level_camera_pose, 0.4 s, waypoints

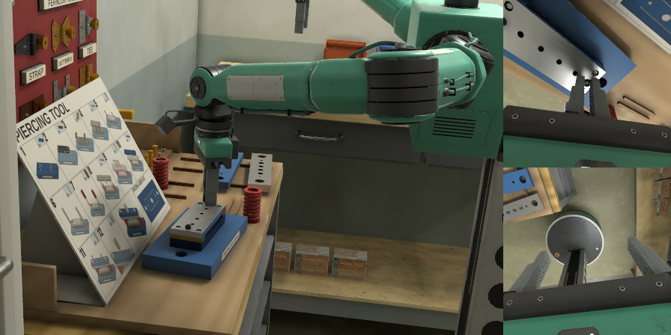R 139 225 1873, 0 100 0, 16 1 99, 110. L -46 472 1264, 0 100 0, -25 0 97, 8. Base. Camera 566, 2 31 95, 100 -6 0
R535556718500600500516501599110 L488618566500600500475500597008 B500500500

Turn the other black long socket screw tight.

R535556718500600500516500599110 L489618566500600500546500589018
